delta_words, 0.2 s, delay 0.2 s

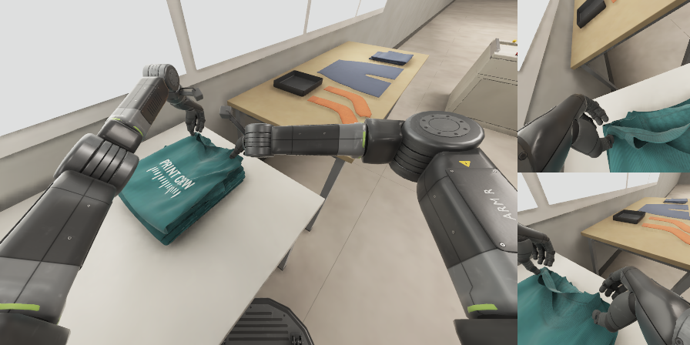R -76 409 459, -57 80 19, 40 7 91, 34, tips 15 22 124, 21 72 125, 4 71 125, -13 72 122, -28 74 109. L -243 413 584, -12 98 -18, -35 -21 -91, 26, tips 15 -27 124, 21 -67 125, 4 -69 125, -13 -64 121, -28 -66 109. Base. Head 0 42. Camera 1309, 0 75 66, 100 0 0

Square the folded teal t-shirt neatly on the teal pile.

R right 19 up 6 away 23 tipaway 8 tipright 6 open 1t500500500i500500500m500500500r500500500l501500500 L right 19 up 6 away 22 tipaway 9 tipright 6 open 8t500505500i500496500m500497500r500492500l500492500 B500500500
